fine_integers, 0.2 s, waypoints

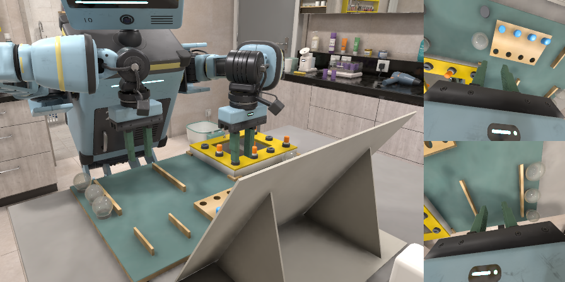R 446 -116 118, 0 0 -100, 5 -100 0, 32. L 575 90 113, -1 0 -100, 6 -100 -1, 32. Base. Camera 1111 -360 420, -77 52 -37, 56 83 0
44561,-11614,11834,-31390,-858,-37,3157,57479,9014,11254,-31351,-897,106,3159,0,0,0

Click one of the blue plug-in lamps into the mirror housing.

44534,-11627,11868,-31383,-855,-31,3157,61112,5336,10054,-31370,-888,-39,3158,2,0,0
